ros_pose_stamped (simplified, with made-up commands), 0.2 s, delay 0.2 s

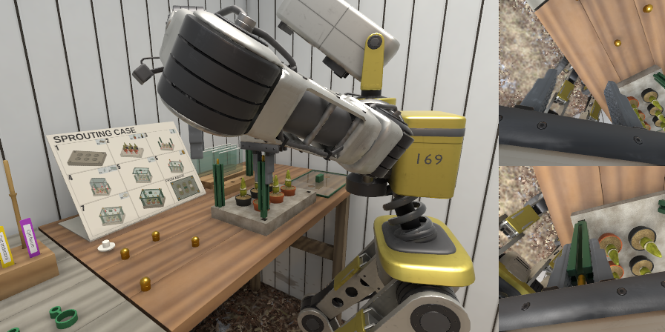R 280 39 950, 0 0 -100, 94 -33 0, 22. L 350 240 1061, 0 0 -100, 44 -90 0, 64. Base. Camera 93 696 1156, 31 -92 -25, -95 -32 -2
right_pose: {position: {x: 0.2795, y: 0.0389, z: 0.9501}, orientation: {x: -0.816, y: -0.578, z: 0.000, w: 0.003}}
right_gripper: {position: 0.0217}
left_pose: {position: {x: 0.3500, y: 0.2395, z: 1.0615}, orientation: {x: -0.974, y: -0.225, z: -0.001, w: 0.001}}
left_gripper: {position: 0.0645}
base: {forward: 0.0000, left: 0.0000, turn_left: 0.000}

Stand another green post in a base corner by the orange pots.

right_pose: {position: {x: 0.2800, y: 0.0378, z: 0.9426}, orientation: {x: -0.816, y: -0.578, z: 0.003, w: -0.001}}
right_gripper: {position: 0.0116}
left_pose: {position: {x: 0.3497, y: 0.2394, z: 1.0617}, orientation: {x: -0.974, y: -0.225, z: 0.000, w: 0.000}}
base: {forward: -0.0001, left: 0.0000, turn_left: 0.000}
